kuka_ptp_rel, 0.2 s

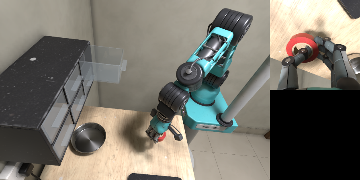R joints -49 30 100 3 45 4, 356 371 120, 8 4 -100, 72 69 9, 9, tips 0 -12 121, 19 6 123, 0 12 123, -19 7 123. Camera 477 708 679, -3 -73 -68, -99 -5 10

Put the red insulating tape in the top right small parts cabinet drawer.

PTP_REL {A1 1.09, A2 -4.35, A3 -1.68, A4 1.94, A5 2.32, A6 1.46}
GRIP(0.0)
